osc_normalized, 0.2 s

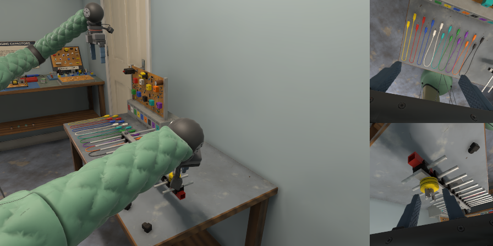R 773 -173 159, -1 62 -79, -100 0 0, 42. L 491 535 368, 0 0 -100, 47 -88 0, 110. Camera 674 -834 577, 17 91 -38, 98 -17 3

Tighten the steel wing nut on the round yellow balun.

[0.000, -0.001, 0.006, -0.094, -0.001, 0.001, 0.24, -0.001, -0.002, 0.001, 0.000, 0.000, 0.000, -1.00]
